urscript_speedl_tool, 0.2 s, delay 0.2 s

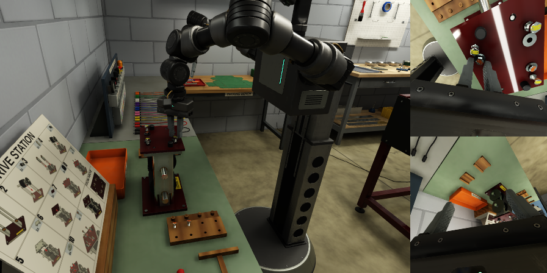R -107 271 1297, -15 88 -45, 95 0 -31, 100. L -85 365 777, 0 100 0, -92 0 38, 20. Camera 1394, 2 43 90, 100 -4 0

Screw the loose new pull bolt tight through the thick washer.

speedl(in_tool([0.000, 0.000, 0.000, 0.00, 0.00, 0.00]), a=5) # right
rq_move(24) # right
speedl(in_tool([0.002, 0.013, 0.001, -0.01, -0.01, -2.17]), a=5) # left
rq_move(209) # left
